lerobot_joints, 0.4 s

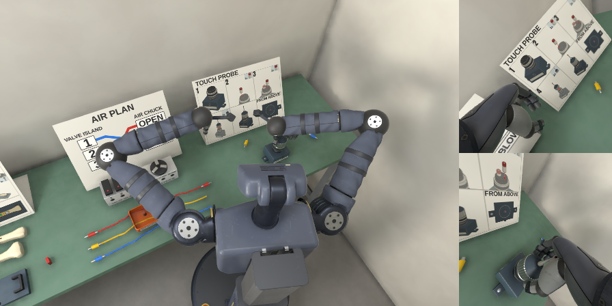R joints 131 31 -118 122 -91 93 -50, 458 -166 127, 0 0 -100, 67 -75 0, 56, tips 15 11 124, 21 83 125, 4 83 126, -13 83 122, -28 85 110. L joints 114 48 -88 121 79 -87 72, 485 150 192, 0 0 -100, -100 2 0, 23, tips 15 -28 124, 23 -65 126, 6 -66 126, -10 -41 66, -21 -39 60. Torso joints 583. Base. Camera -262 183 1170, 53 -10 -84, -10 -99 5
{"right_j1.pos": 131.2, "right_j2.pos": 31.3, "right_j3.pos": -117.6, "right_j4.pos": 122.2, "right_j5.pos": -90.6, "right_j6.pos": 93.4, "right_j7.pos": -50.2, "right_grip.pos": 59, "right_thumb_x.pos": 14.9, "right_thumb_y.pos": 11.1, "right_thumb_z.pos": 124.4, "right_index_x.pos": 20.6, "right_index_y.pos": 82.6, "right_index_z.pos": 125.4, "right_middle_x.pos": 3.8, "right_middle_y.pos": 82.6, "right_middle_z.pos": 125.6, "right_ring_x.pos": -12.7, "right_ring_y.pos": 82.9, "right_ring_z.pos": 121.7, "right_little_x.pos": -27.8, "right_little_y.pos": 84.8, "right_little_z.pos": 109.6, "left_j1.pos": 114.5, "left_j2.pos": 48.1, "left_j3.pos": -87.8, "left_j4.pos": 120.9, "left_j5.pos": 79.2, "left_j6.pos": -87.5, "left_j7.pos": 72.2, "left_grip.pos": 24, "left_thumb_x.pos": 14.6, "left_thumb_y.pos": -27.7, "left_thumb_z.pos": 124.3, "left_index_x.pos": 23.4, "left_index_y.pos": -65.3, "left_index_z.pos": 125.9, "left_middle_x.pos": 6.1, "left_middle_y.pos": -66.0, "left_middle_z.pos": 125.8, "left_ring_x.pos": -9.7, "left_ring_y.pos": -40.5, "left_ring_z.pos": 65.8, "left_little_x.pos": -21.5, "left_little_y.pos": -39.2, "left_little_z.pos": 59.6, "t1.pos": 582.8, "forward.pos": 0.0, "left.pos": 0.0, "turn_left.pos": 0.0}

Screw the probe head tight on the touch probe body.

{"right_j1.pos": 130.7, "right_j2.pos": 50.4, "right_j3.pos": -116.4, "right_j4.pos": 131.3, "right_j5.pos": -103.9, "right_j6.pos": 70.9, "right_j7.pos": -97.6, "right_grip.pos": 58, "right_thumb_x.pos": 15.0, "right_thumb_y.pos": 11.5, "right_thumb_z.pos": 124.4, "right_index_x.pos": 20.6, "right_index_y.pos": 82.3, "right_index_z.pos": 125.4, "right_middle_x.pos": 3.8, "right_middle_y.pos": 82.3, "right_middle_z.pos": 125.6, "right_ring_x.pos": -12.7, "right_ring_y.pos": 83.1, "right_ring_z.pos": 121.8, "right_little_x.pos": -27.7, "right_little_y.pos": 84.3, "right_little_z.pos": 109.6, "left_j1.pos": 114.4, "left_j2.pos": 48.2, "left_j3.pos": -87.9, "left_j4.pos": 120.9, "left_j5.pos": 79.1, "left_j6.pos": -87.4, "left_j7.pos": 72.2, "left_grip.pos": 23, "left_thumb_x.pos": 14.6, "left_thumb_y.pos": -27.3, "left_thumb_z.pos": 124.3, "left_index_x.pos": 23.4, "left_index_y.pos": -65.2, "left_index_z.pos": 125.9, "left_middle_x.pos": 6.1, "left_middle_y.pos": -66.0, "left_middle_z.pos": 125.7, "left_ring_x.pos": -9.7, "left_ring_y.pos": -40.5, "left_ring_z.pos": 65.9, "left_little_x.pos": -21.3, "left_little_y.pos": -39.3, "left_little_z.pos": 59.6, "t1.pos": 583.3, "forward.pos": 0.0, "left.pos": 0.0, "turn_left.pos": 0.0}
